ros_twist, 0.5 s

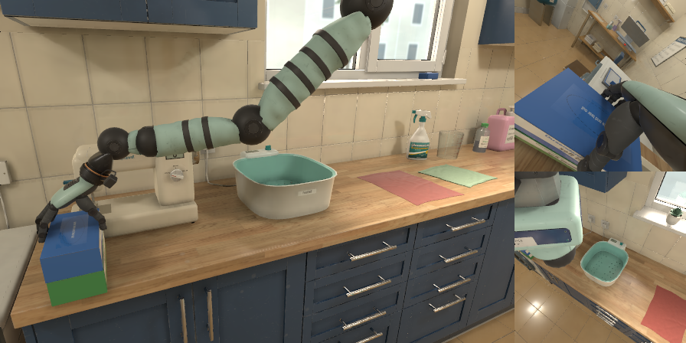R 564 410 115, 8 -4 -100, 64 77 2, 96, tips 16 -16 120, 27 111 120, 5 109 124, -16 109 120, -39 97 106. Base. Camera -130 845 500, 41 -86 -32, -90 -43 0

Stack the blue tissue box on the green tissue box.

twist: {linear: {x: -0.010, y: -0.009, z: 0.125}, angular: {x: -0.02, y: 0.02, z: 0.00}}
gripper: {position: 0.096}
thumb: {thumb_x: 0.000, thumb_y: -0.033, thumb_z: -0.019}
index: {index_x: 0.003, index_y: 0.034, index_z: -0.025}
middle: {middle_x: 0.000, middle_y: 0.031, middle_z: -0.023}
ring: {ring_x: -0.003, ring_y: 0.029, ring_z: -0.021}
little: {little_x: -0.008, little_y: 0.038, little_z: -0.028}
cmd_vel: {linear: {x: 0.000, y: 0.000}, angular: {z: 0.000}}
